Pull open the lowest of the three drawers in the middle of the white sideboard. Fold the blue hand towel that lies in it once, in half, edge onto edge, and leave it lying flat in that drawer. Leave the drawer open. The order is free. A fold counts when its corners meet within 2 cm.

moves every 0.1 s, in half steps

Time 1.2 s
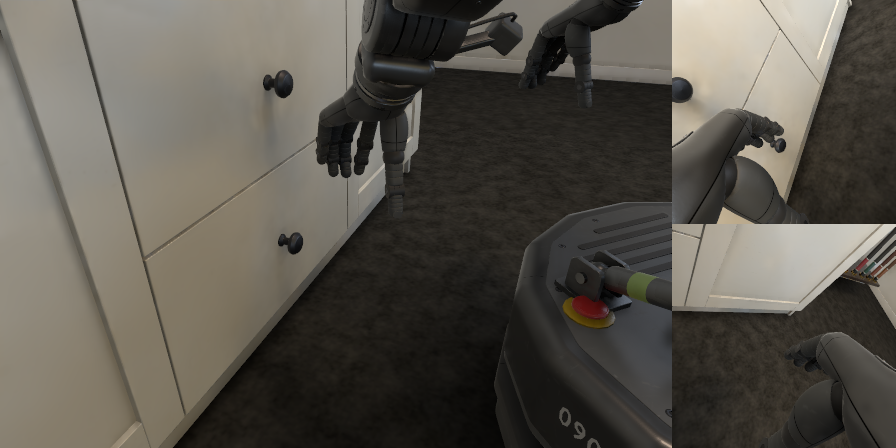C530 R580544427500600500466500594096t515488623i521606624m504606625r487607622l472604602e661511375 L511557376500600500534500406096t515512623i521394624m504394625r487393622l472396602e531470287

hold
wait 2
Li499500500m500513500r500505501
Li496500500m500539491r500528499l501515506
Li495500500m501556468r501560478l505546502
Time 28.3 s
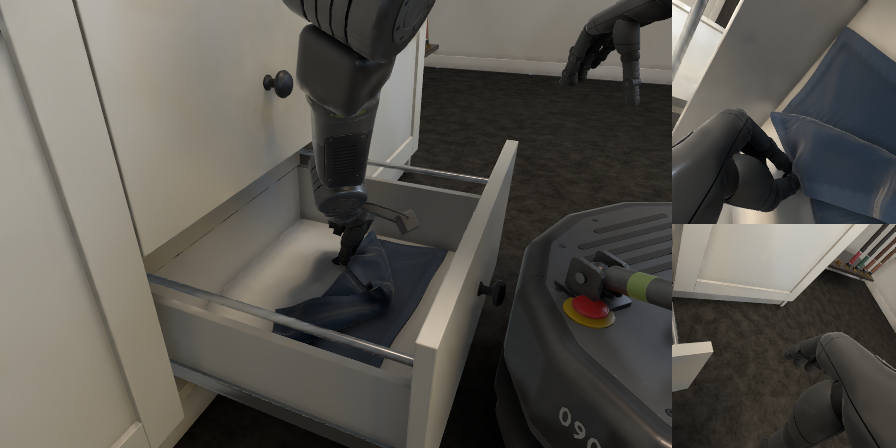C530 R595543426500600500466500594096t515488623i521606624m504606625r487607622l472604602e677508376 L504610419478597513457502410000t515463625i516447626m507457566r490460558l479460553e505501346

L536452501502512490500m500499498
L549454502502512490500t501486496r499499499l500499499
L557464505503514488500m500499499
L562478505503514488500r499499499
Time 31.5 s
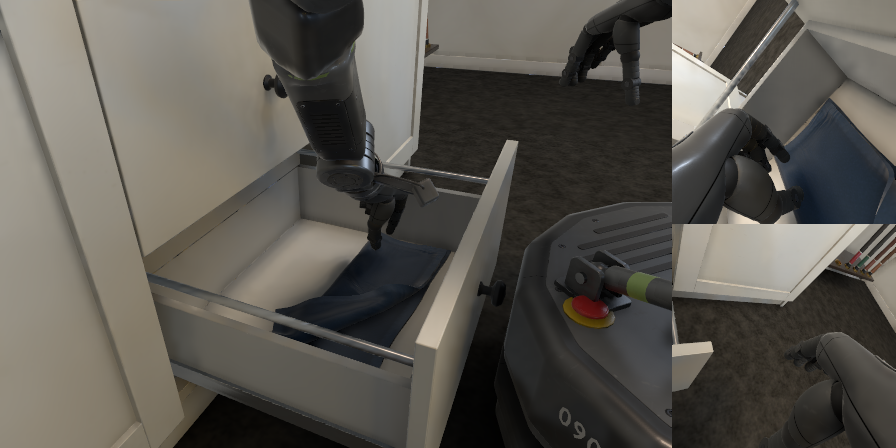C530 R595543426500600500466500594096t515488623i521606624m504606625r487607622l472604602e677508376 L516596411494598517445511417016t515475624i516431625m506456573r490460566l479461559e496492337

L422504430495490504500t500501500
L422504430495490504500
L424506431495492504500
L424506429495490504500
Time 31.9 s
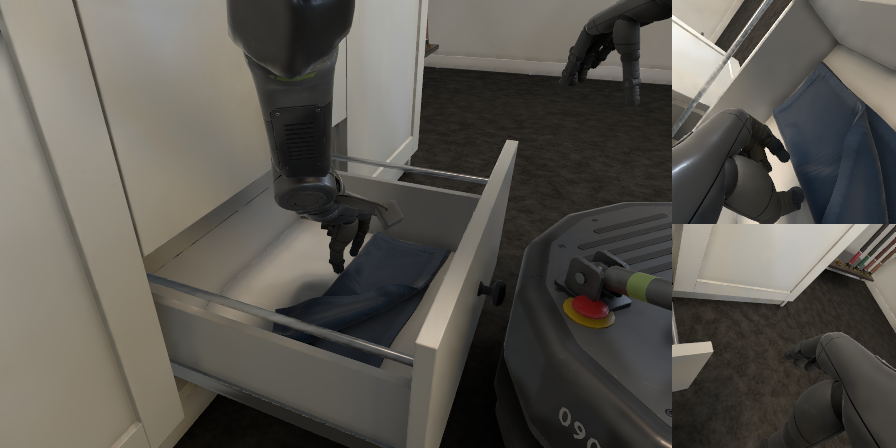C530 R595543426500600500466500594096t515488623i521606624m504606625r487607622l472604602e677508376 L501598398491599513450507414017t515476624i516431625m506456574r490460566l479461560e497489328

L422512430495490504500
L424520429495490504500
L424530429494490505500
L431532435495490504500
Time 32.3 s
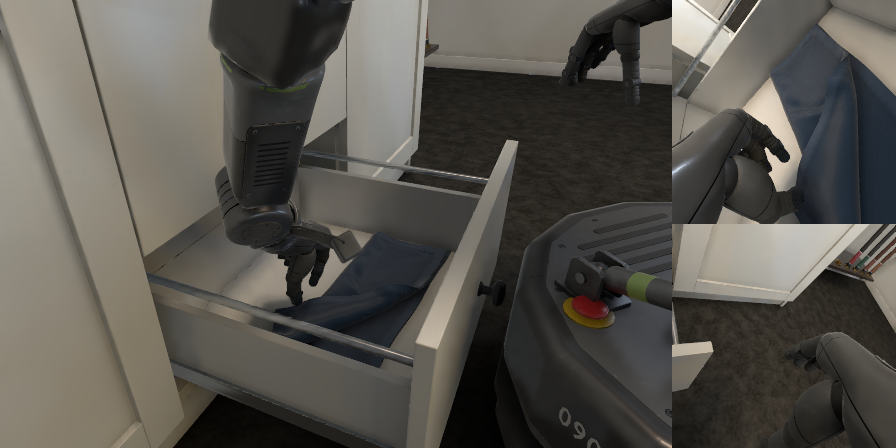C530 R595543426500600500466500594096t515488623i521606624m504606625r487607622l472604602e677508376 L487602384488599509456503410017t515476624i516431625m506456574r490460566l479461560e499489324

L451522456
L478508481
hold
L502498499
hold
L498508501498500501500
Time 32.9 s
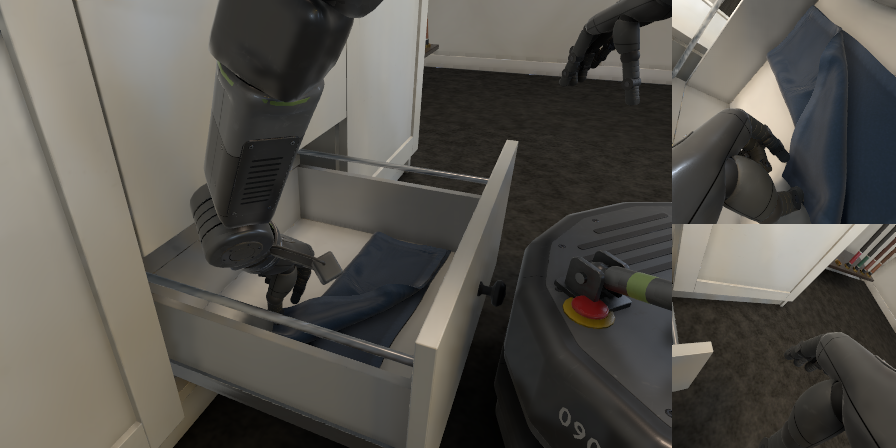C530 R595543426500600500466500594096t515488623i521606624m504606625r487607622l472604602e677508376 L482604380487599508457502410017t515476624i516431625m506456574r490460566l479461560e501491325

L491522504
L490532507
L495530504
L499520503
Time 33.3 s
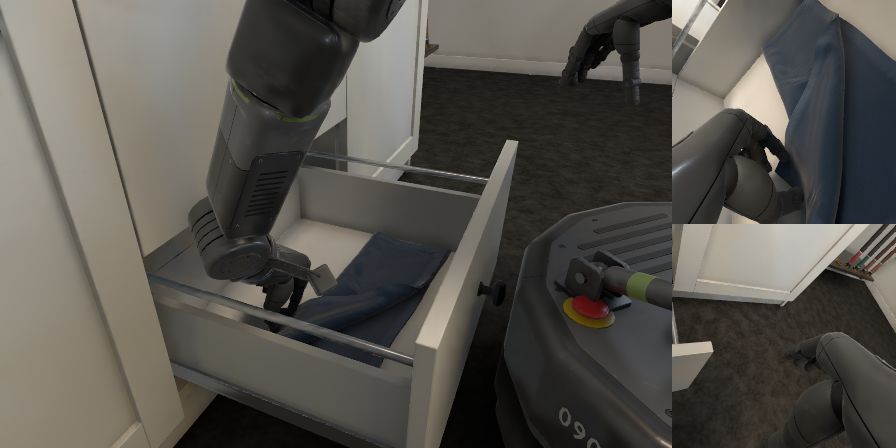C530 R595543426501600500466500594096t515488623i521606624m504606625r487607622l472604602e677508376 L481610381487599508457501410017t515476624i516431625m506456574r490460566l479461560e503496332

hold
Li499499500
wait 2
Lt501498500i500502500
Lt500496500i500504500
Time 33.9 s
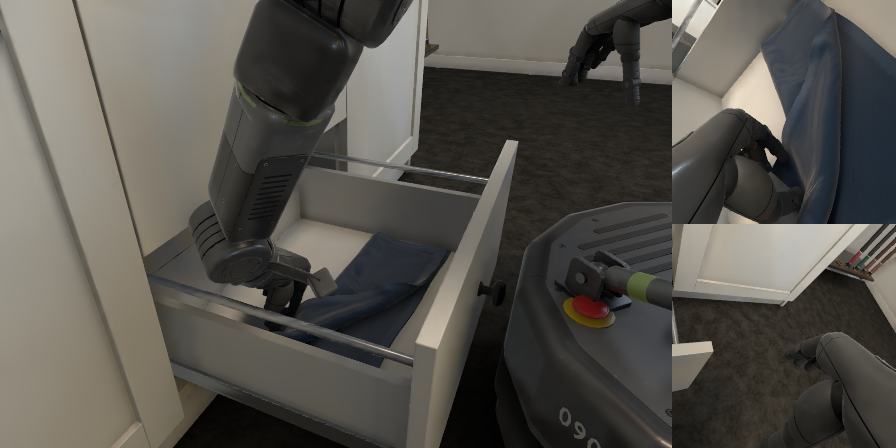C530 R595543426500600500466500594096t515488623i521606624m504606625r487607622l472604602e677508376 L481610381487599508457501410017t515476624i515431625m506456574r490460566l479461560e504496333

hold
Lt500496500i500505500
Lt501496500
Li501505500
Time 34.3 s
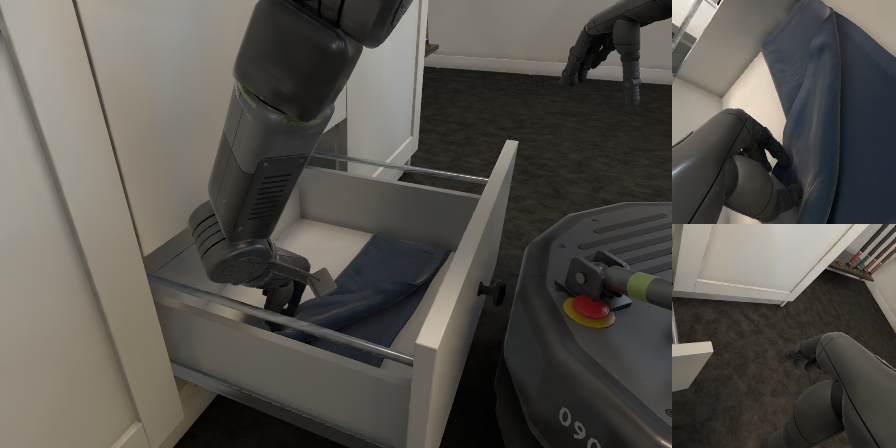C530 R595543426500600500466500594096t515488623i521606624m504606625r487607622l472604602e677508376 L480610381487599508457501410012t514472624i515435625m506456574r490460566l479461560e504496333

Lt501496500i501505500
Lt501496500i501505500
Lt501496500i501506500
Lt501496500i501506500
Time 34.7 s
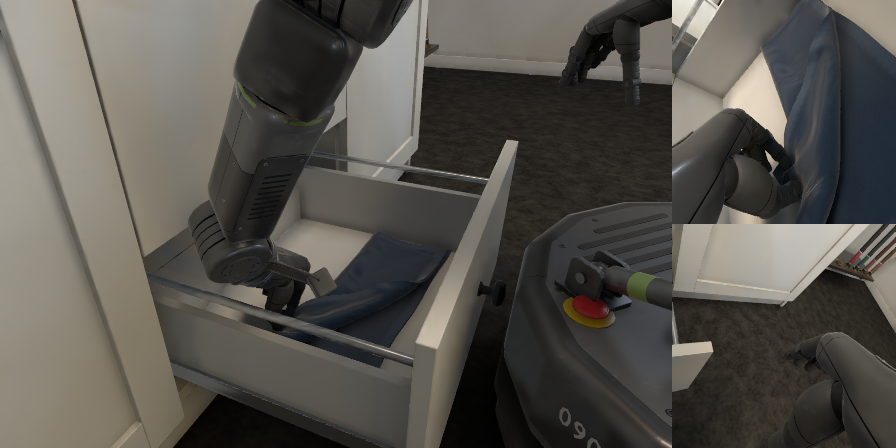C530 R595543426500600500466500594096t515488623i521606624m504606625r487607622l472604602e677508376 L480610381487599508457502410005t515468624i516439626m506456574r490460566l479461560e504496333

Lt500496500i500506500
Lt500496500i500507499
Lt500496500i501507499
Lt500495500i501507499
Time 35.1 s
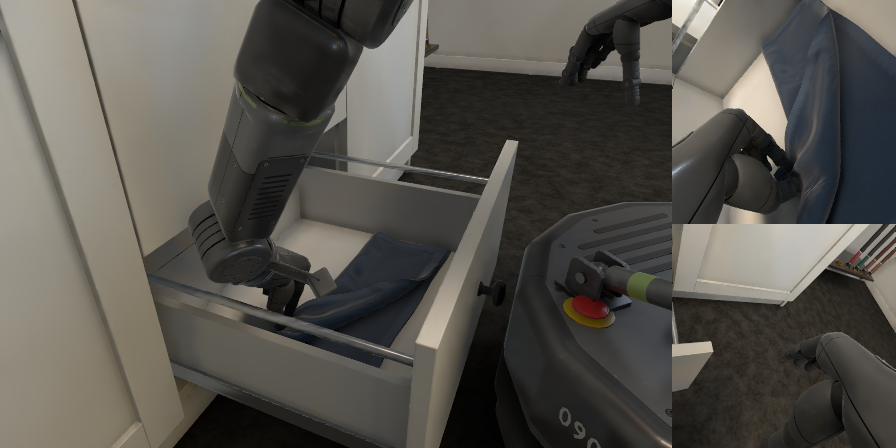C530 R595543426500600500466500594096t515488623i521606624m504606625r487607622l472604602e677508376 L481610381487599508457502410000t515465624i516444626m506456574r490460566l479461560e504496333

Lt500495500i500502499
Lt500494499
Lt501494498i502508498r500500499
Lt501491497i502514496m500500498r500500498l500499498
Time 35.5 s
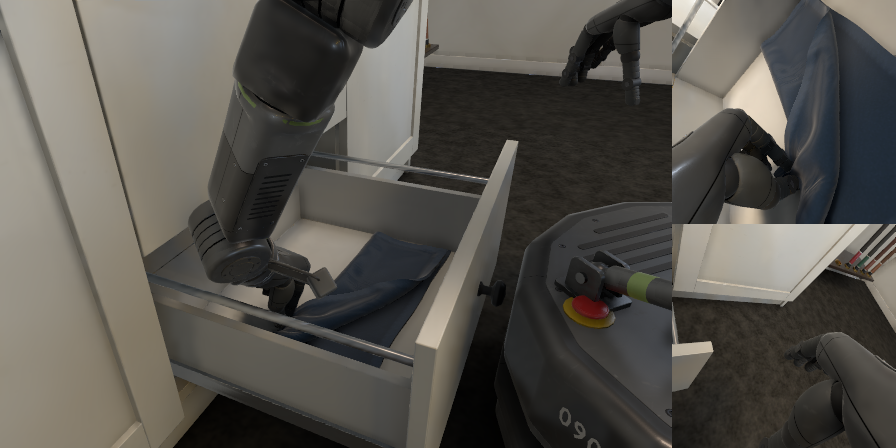C530 R595543426500600500466500594096t515488623i521606624m504606625r487607622l472604602e677508376 L480610381487599508457502410000t514463625i516444627m506456574r490460566l479461560e504496333

Lt502487495i503518494m500500497r500500497l501500497
Lm500500497r500500497l501500497
Lm500500497r500500497l501500497
Lm500500497r500500497
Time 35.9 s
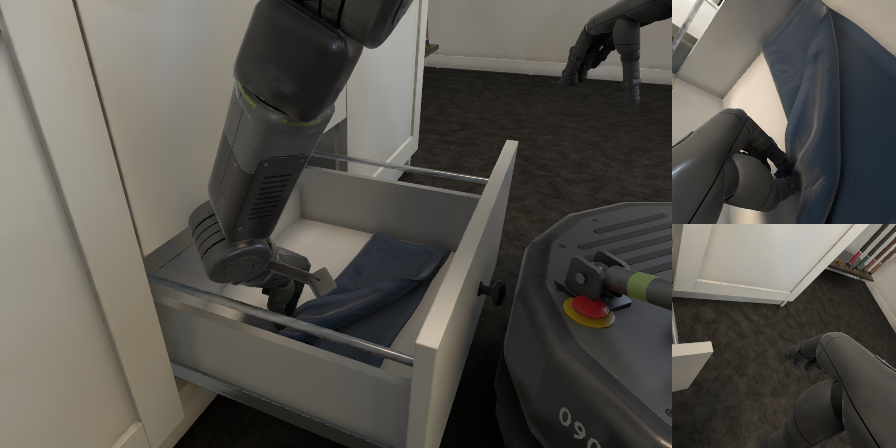C530 R595543426500600500466500594096t515488623i521606624m504606625r487607622l472604602e677508376 L481610381487599508457502410000t514463625i516446626m506456570r490460562l479461556e504496333

Lm500500497r500500497l500500498
Lm500500497r500500497l500500498
L505492491498500501500m500500497l500499498
L510474482495500502500m500500497r499499497l500499498
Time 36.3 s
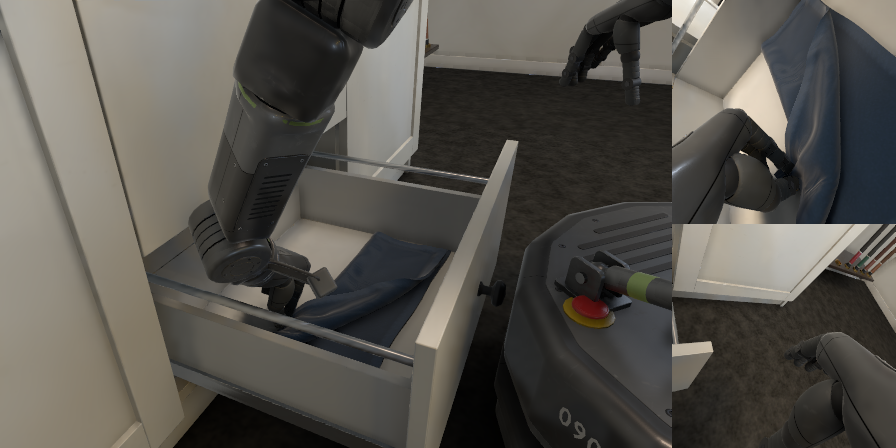C530 R595543426500600500466500594096t515488623i521606624m504606625r487607622l472604602e677508376 L481610381487599508457501410000t514463625i516446626m506456566r491460559l479461553e504496332

L517458475493498503500m500500497
L523450468491498504500l500499499
L532458459491498504500m500499498r500499499l500499499
L537470452490500502500
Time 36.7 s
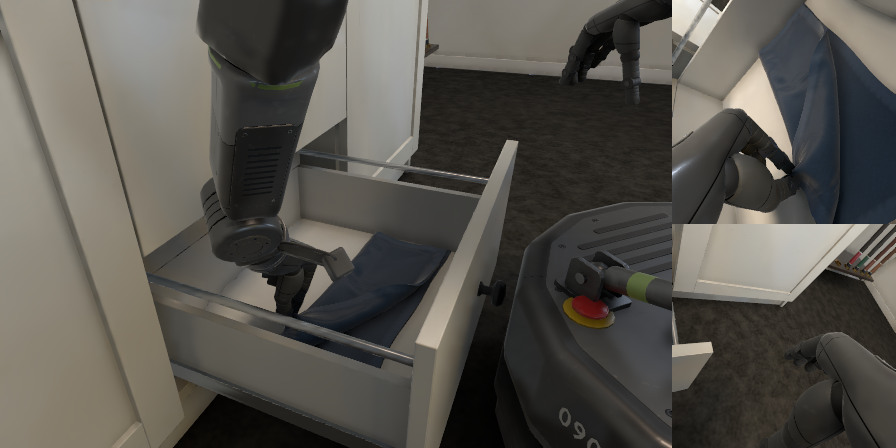C530 R595543426500600500466500594096t515488623i521606624m504606625r487607622l472604602e677508376 L484603375484599502458495409000t515464625i516447626m506456563r490459557l478459552e499486321

L538486449492498502500r500498499l500499499
L537502450492498502500
L533516452493498503500
L530524460493500503500
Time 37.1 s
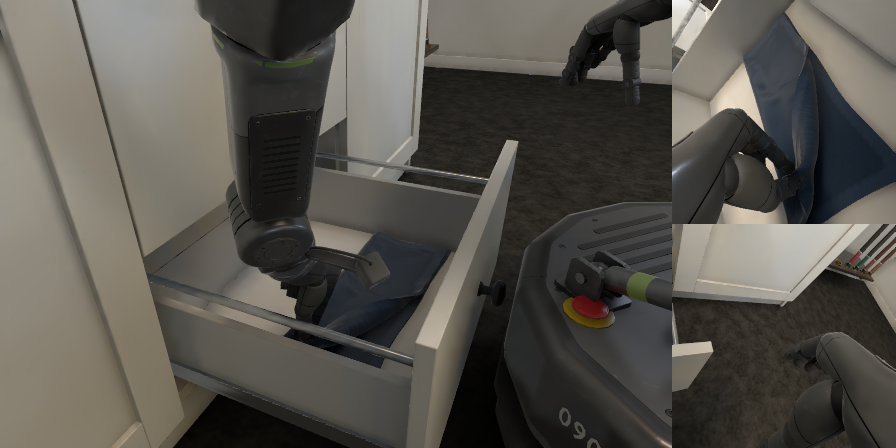C530 R595543426500600500466500594096t515488623i521606624m504606625r487607622l472604602e677508376 L491602366483598497459490409000t515464625i516447626m506455563r490457556l478458551e500483315

L523522469495500502500
L512512483496500502500
hold
hold
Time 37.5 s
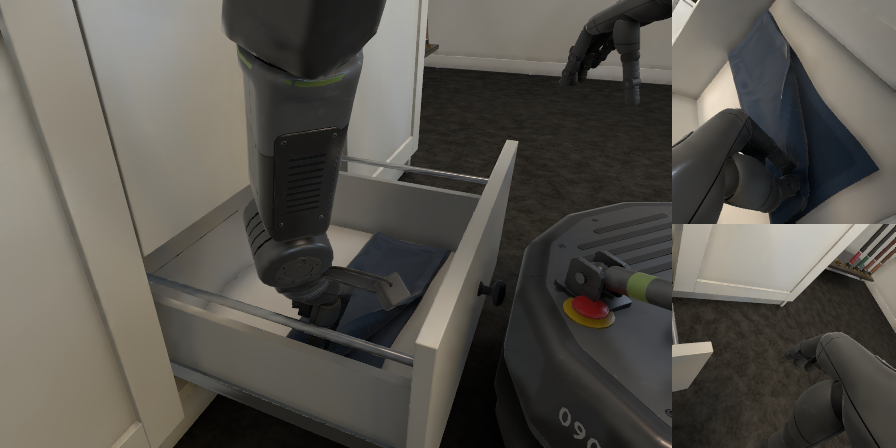C530 R595543426500600500466500594096t515488623i521606624m504606625r487607622l472604602e677508376 L494605362482598494460487409000t515464625i516447626m506455563r490457556l478458551e502484314

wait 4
Lt502486496i503514495
Lt501492497i501507497m500501503r500501502l500501501
Lt500503499i499494499m500501506r500501504l501502505
Lt500511499i498485499m500502508r500503507l500501505
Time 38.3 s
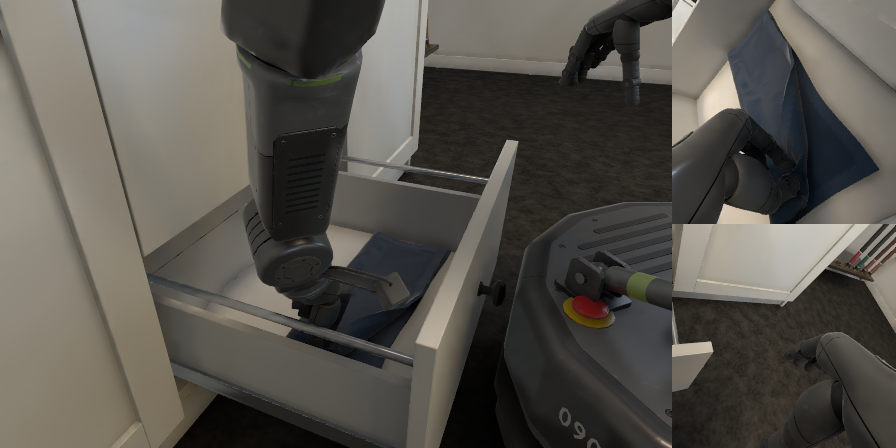C530 R595543426500600500466500594096t515488623i521606624m504606625r487607622l472604602e677508376 L494605362482598494460487409000t515465624i516444625m506456567r490458559l478460554e502484314

Lt500513500i498484499m500500505r500502507l501501507
Lr500501505
Lt500504500i500496500m500500502l501501503
Lm500500502r500500502
Lt500499500m500500502r500500501
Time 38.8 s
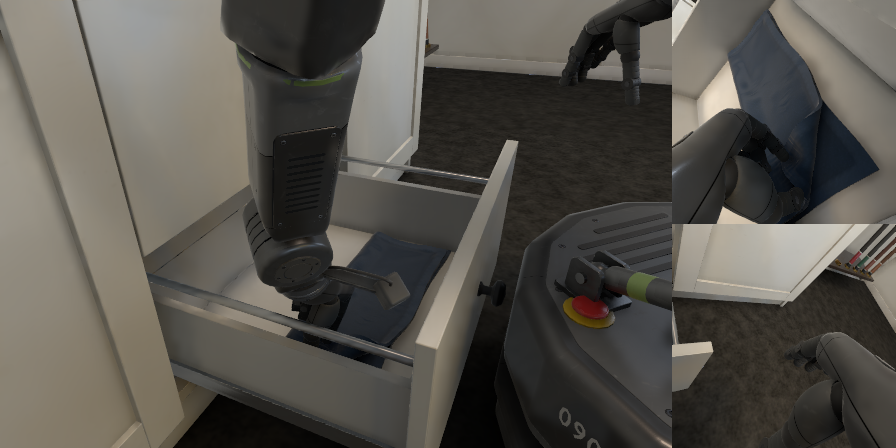C530 R595543426500600500466500594096t515488623i521606624m504606625r487607622l472604602e677508376 L494605362482598494460487409018t515476624i515430625m506457572r490460565l479461559e502484314

Lt500498500m500500502
L502494499t500494499i500504499m500500501r500500499l500500499
L500478500t501490498i501508498m500500497r500500497l500500497
L500458500t501490498i501510498l501500497
L497442499t500505501i499497501m500500502r500500501l500500501
